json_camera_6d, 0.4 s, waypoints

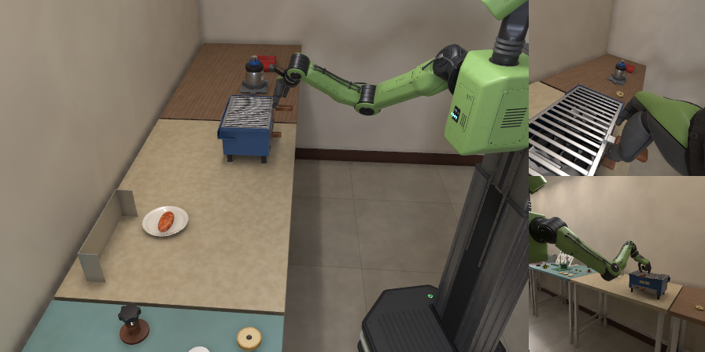R 38 -277 1699, -33 77 55, 4 -57 82, 25, tips 15 20 124, 15 76 125, 7 43 74, -10 40 66. Base. Camera 945, -1 -82 -57
{"arm": {"position": [0.038, -0.277, 1.699], "rotation": [-0.944, -0.291, -0.157, 0.040, -0.572, 0.819], "gripper": 0.025, "thumb": [0.015, 0.020, 0.124], "index": [0.015, 0.076, 0.125], "middle": [0.007, 0.043, 0.074], "ring": [-0.010, 0.040, 0.066]}, "base": [0.000, 0.000, 0.000]}

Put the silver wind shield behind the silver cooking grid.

{"arm": {"position": [0.068, -0.317, 1.737], "rotation": [-0.991, -0.088, -0.104, -0.023, -0.642, 0.767], "gripper": 0.017, "thumb": [0.015, 0.024, 0.124], "index": [0.015, 0.070, 0.125], "middle": [0.007, 0.044, 0.073], "ring": [-0.010, 0.041, 0.066]}, "base": [0.000, 0.000, 0.000]}
